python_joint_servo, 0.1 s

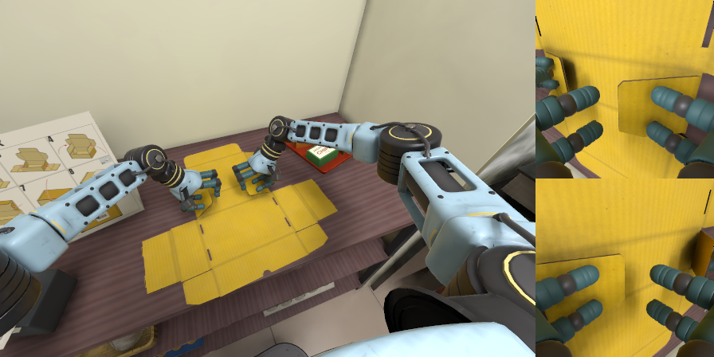R joints 77 39 -97 63 -57 61 100, 570 -169 28, 0 56 -83, 0 83 56, 40, tips 19 -28 112, 19 28 112, -19 28 112, -19 -29 113. L joints 75 8 -89 52 -77 60 126, 570 -53 41, 0 -50 -87, 0 87 -50, 40, tips 19 29 113, 19 -28 112, -19 -28 112, -19 28 112. Torso joints 675. Base. Camera 127 -35 574, 61 -28 -74, -42 -91 0
right.servo_j([1.343, 0.684, -1.688, 1.105, -1.002, 1.068, 1.753])
right.gripper.move(0.040)
right.move_thumb(0.019, -0.028, 0.112)
right.move_index(0.019, 0.028, 0.112)
right.move_middle(-0.019, 0.028, 0.112)
right.move_ring(-0.019, -0.029, 0.113)
left.servo_j([1.303, 0.146, -1.545, 0.911, -1.350, 1.054, 2.198])
left.gripper.move(0.040)
left.move_thumb(0.019, 0.029, 0.113)
left.move_index(0.019, -0.028, 0.112)
left.move_middle(-0.019, -0.028, 0.112)
left.move_ring(-0.019, 0.028, 0.112)
torso.move(0.675)
base.move(0.000, 0.000, 0.000)

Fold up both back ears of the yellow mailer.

right.servo_j([1.344, 0.687, -1.692, 1.112, -1.003, 1.061, 1.755])
right.move_index(0.019, 0.029, 0.112)
right.move_middle(-0.019, 0.029, 0.112)
right.move_ring(-0.019, -0.028, 0.112)
left.servo_j([1.254, 0.118, -1.519, 0.857, -1.326, 1.010, 2.130])
left.gripper.move(0.041)
left.move_thumb(0.019, 0.028, 0.112)
left.move_index(0.019, -0.028, 0.113)
left.move_middle(-0.019, -0.028, 0.113)
left.move_ring(-0.019, 0.029, 0.112)
